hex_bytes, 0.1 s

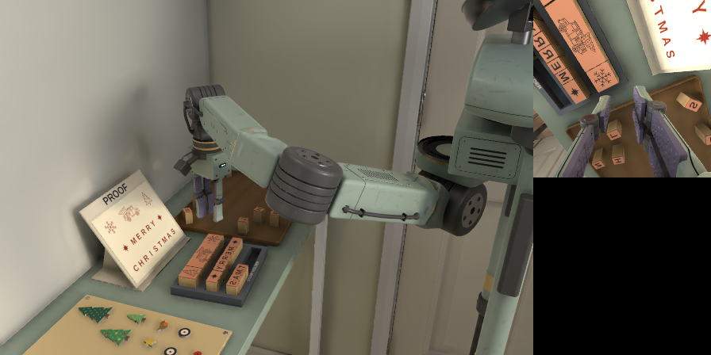R -119 546 1001, 1 100 0, -73 1 68, 28. Base. Camera 633, 0 42 91, 100 0 0

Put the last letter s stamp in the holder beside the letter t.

7CA930805807808903C40800800800
